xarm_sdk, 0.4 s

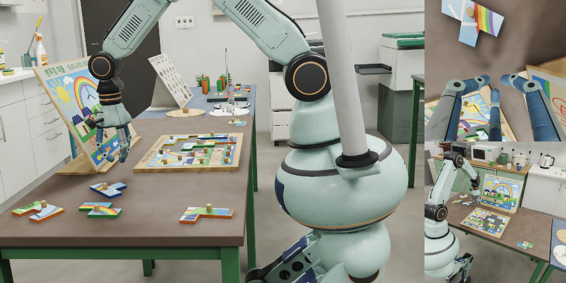R 475 -8 59, -3 -1 -100, 62 -78 -1, 23, tips 0 -20 146, 17 10 147, -17 9 146. Base. Camera 96 1158 402, 10 -96 -26, -99 -9 -6
arm.set_servo_cartesian([475.2, -8.4, 59.2, -179.6, 1.6, 38.4])
arm.set_gripper_position(138)
arm.move_thumb(0.0, -19.7, 146.2)
arm.move_index(17.0, 9.8, 146.7)
arm.move_middle(-16.8, 9.3, 146.5)
base.move(0.0, 0.0, 0.0)

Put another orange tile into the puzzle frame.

arm.set_servo_cartesian([529.6, 100.6, 59.5, -179.8, 0.7, 53.9])
arm.set_gripper_position(139)
arm.move_thumb(0.0, -19.8, 146.1)
arm.move_index(16.9, 9.8, 146.7)
arm.move_middle(-16.9, 9.3, 146.4)
base.move(0.0, -0.1, 0.0)
